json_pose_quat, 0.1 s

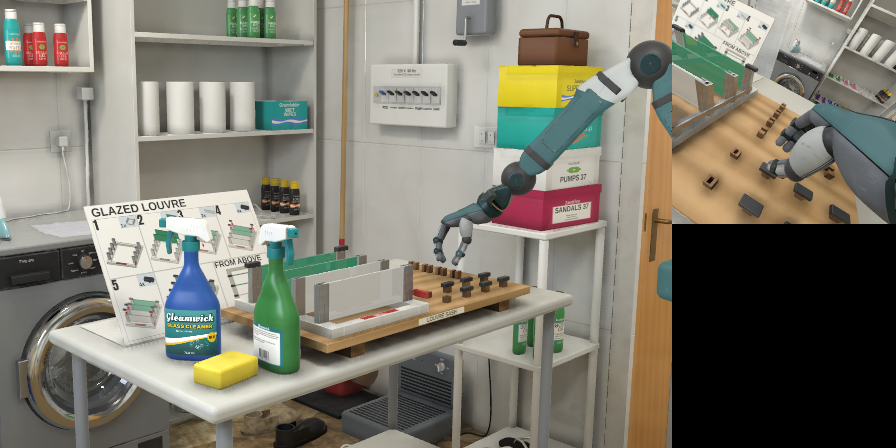R 324 -502 128, 34 -4 -94, 3 -100 5, 24, tips 15 27 125, 21 66 125, 4 67 126. Base. Camera 1811 652 520, -69 -70 -17, -72 70 1
{"arm": {"position": [0.324, -0.502, 0.128], "rotation": [0.022, 0.985, 0.022, 0.170], "gripper": 0.024, "thumb": [0.015, 0.027, 0.125], "index": [0.021, 0.066, 0.125], "middle": [0.004, 0.067, 0.126]}, "base": [0.000, 0.000, 0.000]}

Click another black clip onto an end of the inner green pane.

{"arm": {"position": [0.324, -0.502, 0.095], "rotation": [0.023, 0.985, 0.020, 0.170], "thumb": [0.015, 0.027, 0.124]}}
